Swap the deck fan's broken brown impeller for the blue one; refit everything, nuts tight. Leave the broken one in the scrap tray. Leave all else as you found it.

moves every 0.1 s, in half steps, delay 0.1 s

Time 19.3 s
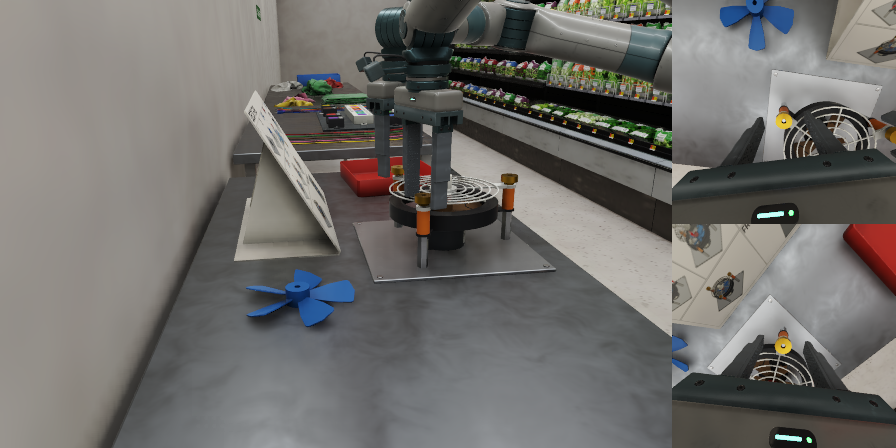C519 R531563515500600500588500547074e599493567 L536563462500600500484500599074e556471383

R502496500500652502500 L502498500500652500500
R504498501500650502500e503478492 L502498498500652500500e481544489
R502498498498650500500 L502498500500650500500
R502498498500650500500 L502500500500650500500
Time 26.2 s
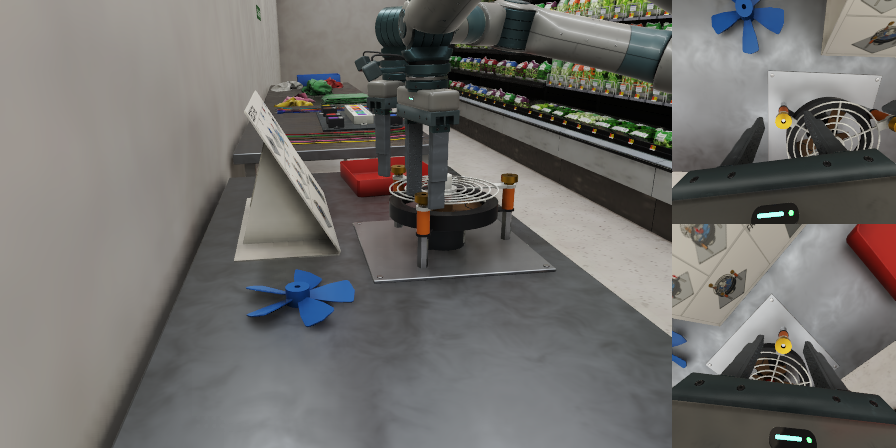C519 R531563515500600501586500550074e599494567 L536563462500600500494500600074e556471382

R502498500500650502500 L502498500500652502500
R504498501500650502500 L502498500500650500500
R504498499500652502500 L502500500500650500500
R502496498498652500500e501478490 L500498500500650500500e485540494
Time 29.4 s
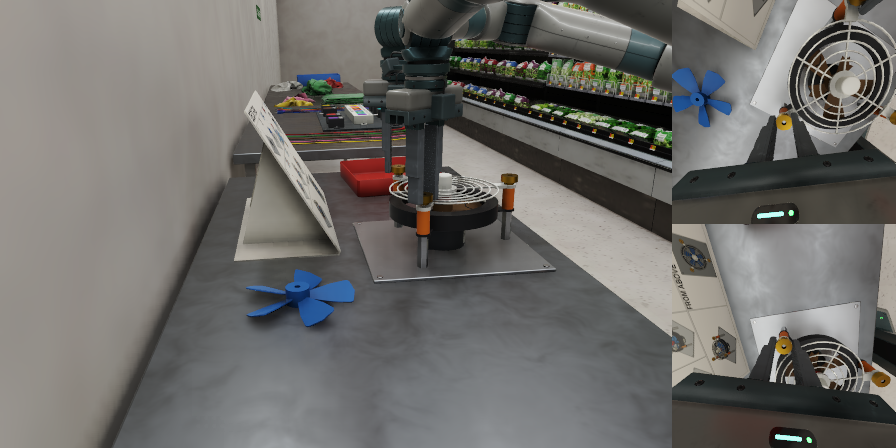C519 R531563515500600500600500501029e599492567 L536563462500600500559500581027e554477380

R504492501500346500500 L506494499502356500500e516462516
R504492501500346500500 L506494501502356500500
R504492501500348500500 L506494501502358500500
R504492501500350500500 L506494501502360500500
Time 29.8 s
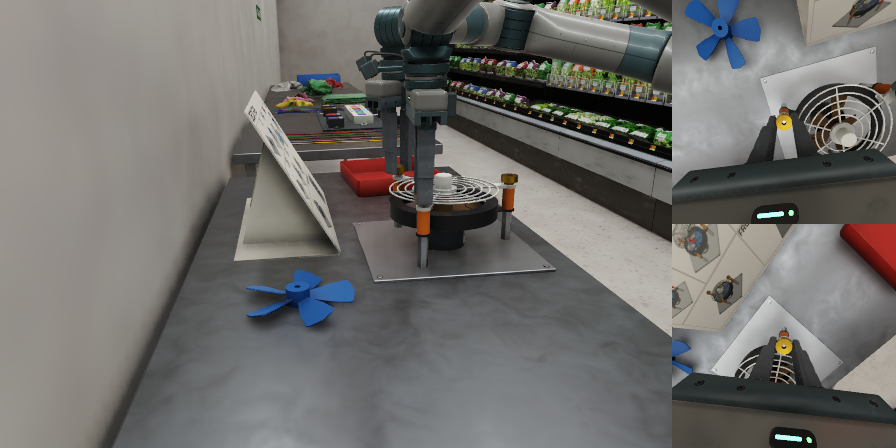C519 R531563514500600500564500577029e598496567 L536562462500600500482500598027e557470383

R504492501500352500500e494516497 L506492501502362500500e521460523
R504494499500354500500 L506492501502362500500e523458525
R504498499500382500500 L506492501502362500500e524456529
R504498501500426500500 L506496503500360498500e526458534
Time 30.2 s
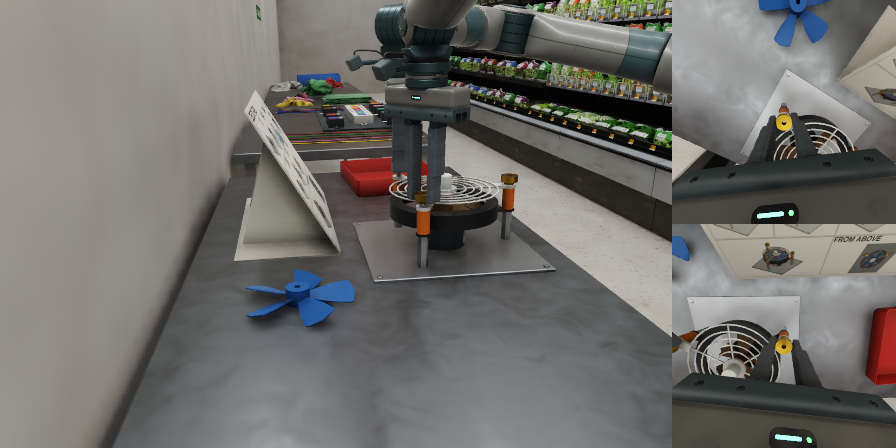C519 R531562514500600500489500599029e598498568 L536562462500600500418500557027e561463386

R504498501 L504496503500386500500
L504496503500428500500
hold
hold
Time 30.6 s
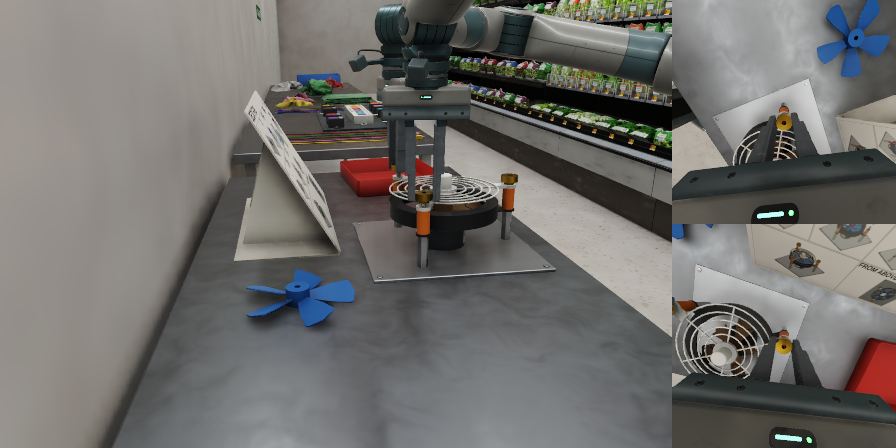C519 R531562514500600500474500597029e598498568 L536562462500600500400500510027e564458390

hold
hold
R504488501 L504486501
R504478501 L504476501
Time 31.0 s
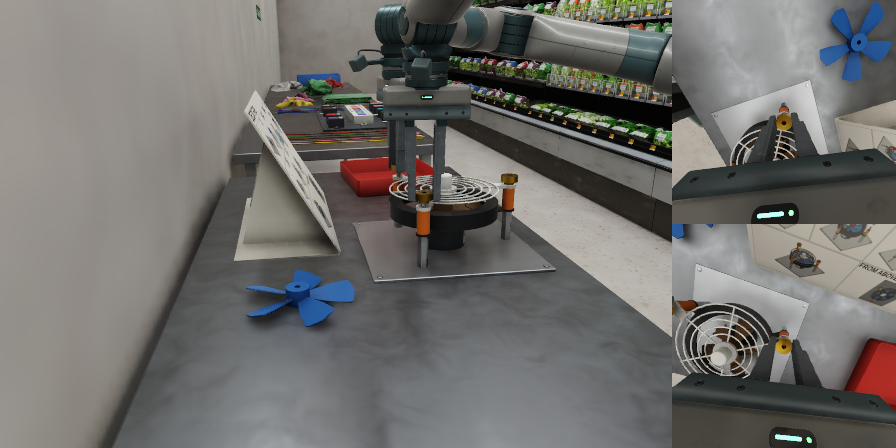C519 R531561514500600500474500597029e598498568 L536562462500600500400500508027e564457390

R504466501 L504462501
R506460501502506500500 L503456496
R505458505500520500500 L496462481
R507462511500538500500 L489476462
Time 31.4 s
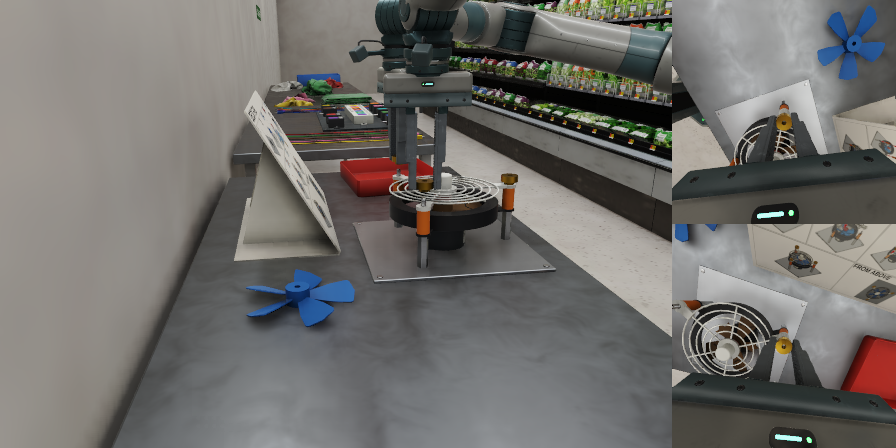C519 R532556515500600500478500597029e599495567 L536556461500600500400500509027e566455388

R510476517500560500500 L478502441
R513488522500578500500 L472530422
R516502530500600500500 L468562407
R519512537500616500500e521492525 L465588397500502500500e463578412
